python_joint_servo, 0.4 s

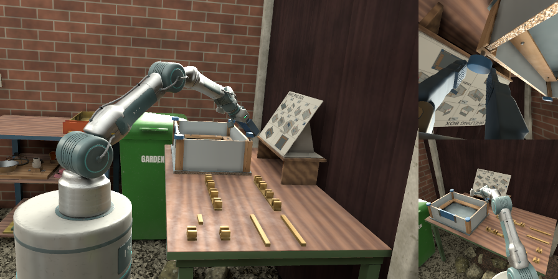R joints -55 50 59 -24 28 33, 576 693 976, 56 45 -69, -63 77 0, 42. Torso joints 81. Base. Camera 422 -987 1312, -2 97 -23, 100 4 7
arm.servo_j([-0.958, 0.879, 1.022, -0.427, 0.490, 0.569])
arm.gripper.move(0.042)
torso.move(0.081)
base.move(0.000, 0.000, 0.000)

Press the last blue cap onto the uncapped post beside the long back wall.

arm.servo_j([-0.956, 0.897, 1.034, -0.456, 0.463, 0.597])
arm.gripper.move(0.032)
